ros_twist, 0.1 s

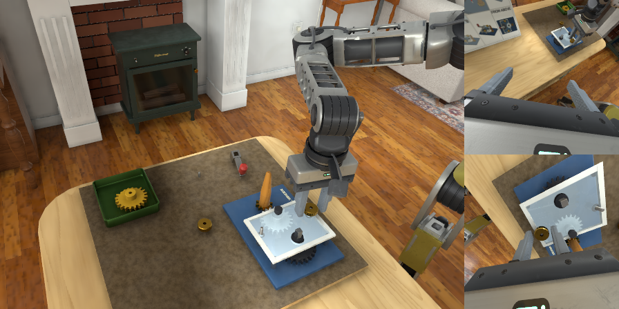R 394 -286 72, 0 0 -100, 88 -47 0, 37. L 354 79 256, 41 -62 -67, -85 -52 -4, 110. Base. Camera 854 -58 601, -55 -53 -64, -72 69 4

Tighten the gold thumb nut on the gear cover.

right_twist: {linear: {x: 0.000, y: 0.000, z: 0.000}, angular: {x: 0.00, y: 0.00, z: 2.01}}
right_gripper: {position: 0.037}
left_twist: {linear: {x: 0.000, y: 0.000, z: 0.000}, angular: {x: 0.00, y: 0.00, z: 0.00}}
left_gripper: {position: 0.110}
cmd_vel: {linear: {x: 0.000, y: 0.000}, angular: {z: 0.00}}
